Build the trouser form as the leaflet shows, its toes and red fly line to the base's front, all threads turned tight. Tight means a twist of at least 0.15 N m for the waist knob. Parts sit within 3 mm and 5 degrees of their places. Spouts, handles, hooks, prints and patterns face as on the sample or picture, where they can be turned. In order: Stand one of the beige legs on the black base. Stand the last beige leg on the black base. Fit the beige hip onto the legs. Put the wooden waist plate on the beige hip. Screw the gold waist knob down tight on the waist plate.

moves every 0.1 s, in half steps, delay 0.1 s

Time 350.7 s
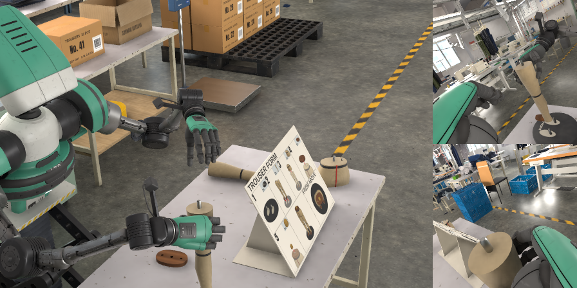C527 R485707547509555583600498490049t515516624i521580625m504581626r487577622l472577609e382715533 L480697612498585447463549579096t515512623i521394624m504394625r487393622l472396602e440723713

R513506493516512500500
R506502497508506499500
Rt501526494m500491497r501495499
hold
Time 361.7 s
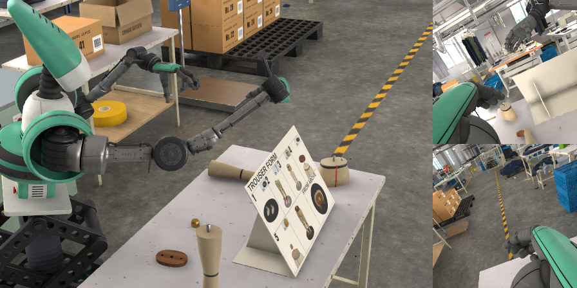C527 R529676688445552566577501563082t515498624i521595626m504595625r487596622l473593608e466689616 L461697738539585464416549523096t515512623i521394624m504394625r487393622l472396602e359723774

B515499563
B513499558
B510499546
B505499528
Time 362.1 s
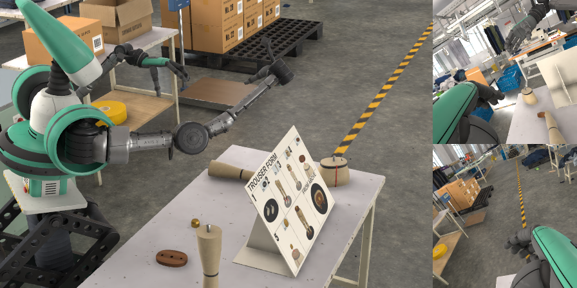C527 R527676719435552556566502575082t515498624i521595626m504595625r487596622l473593608e476689636 L451697757544585471413549509096t515512623i521394624m504394625r487393622l472396602e345723774

hold
hold
hold
hold
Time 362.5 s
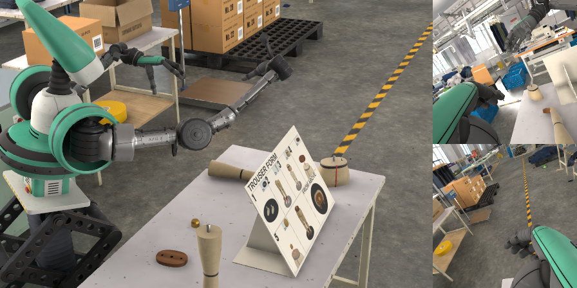C527 R526676721434552555564501576082t515498624i521595626m504595625r487596622l473593608e477689638 L449697758545585472413549507096t515512623i521394624m504394625r487393622l472396602e343723774

hold
hold
hold
hold
R492512501497498494500t500499500i500501500m500501500r500501500l499504498
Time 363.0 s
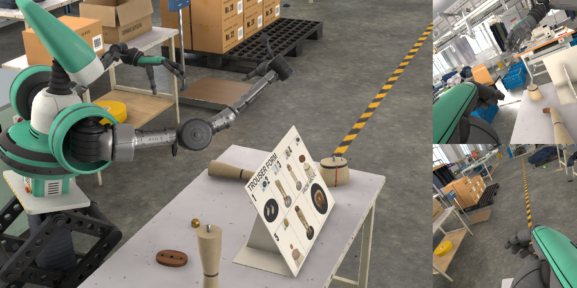C527 R526676722434552555565501576082t515498624i521595626m504595625r487596622l473593608e477689638 L449697758545585472413549507096t515512623i521394624m504394625r487393622l472396602e343723774

R485528505491496487500
R477548506486492480500
R471558507484490476500
R465568509481490472500
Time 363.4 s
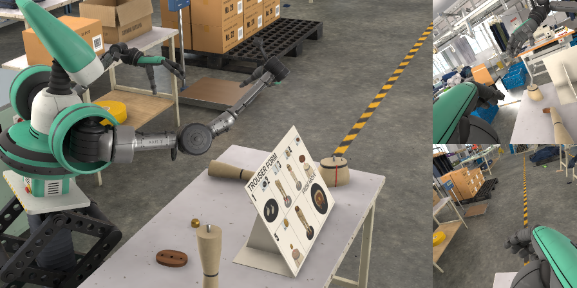C527 R522685722439564547561500579084t515497624i521596626m504596625r487596622l473593608e477695637 L449697758545585472413549507096t515512623i521394624m504394625r487393622l472396602e343723774

R463570510481490470500
R463570510481490470500
R465570509481488470500
R463570508479488470500
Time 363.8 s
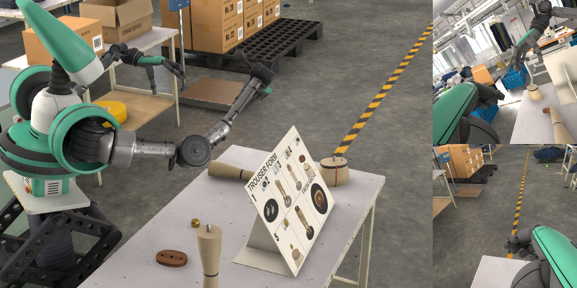C527 R515701724452581533555499584084t515497624i521596626m504596625r487596622l473593608e475703634 L449697758545585472413549507096t515512623i521394624m504394625r487393622l472396602e343723774

R463572508479490470500
R463572510481490470500
R463572510483488470500
R461572510483488470500
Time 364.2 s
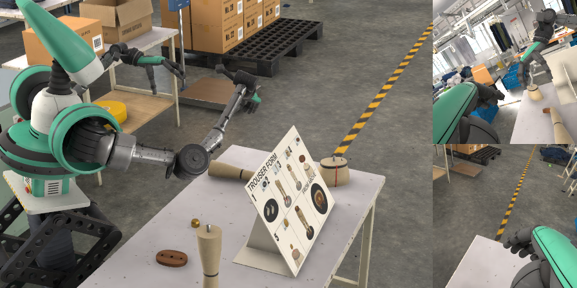C527 R508716725469593517548499588084t515497624i521596626m504596625r487596622l473593608e473710631 L449697758545585472413549507096t515512623i521394624m504394625r487393622l472396602e343723774

R461574508483490468500
R461572508485490466500e492524481
R463572508485488466500e492522481
R461572510487488469500
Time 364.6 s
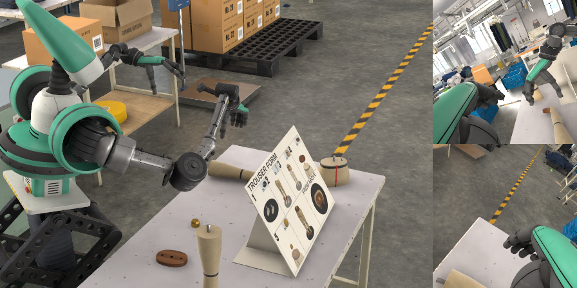C527 R501731727491599505541499591084t515497624i521596626m504596625r487596622l473593608e472715628 L449697758545585472413549507096t515512623i521394624m504394625r487393622l472396602e343722774

R463576508487490469500
R469580507489492473500
R475582506490492477500
R486570503493494487500
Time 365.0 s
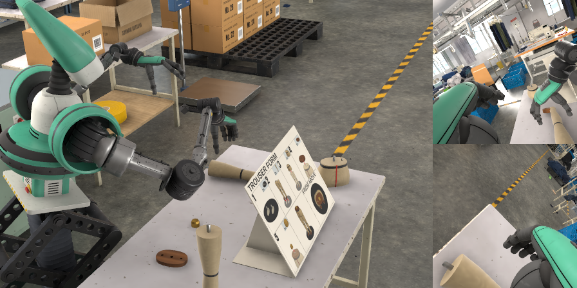C527 R496748728511599496534500594084t515497624i521596626m504596625r487596622l473593608e469721626 L449697758545585472413549507096t515512623i521394624m504394625r487393622l472396602e343723774

R496550500497498494500
R502526498
hold
R500500500
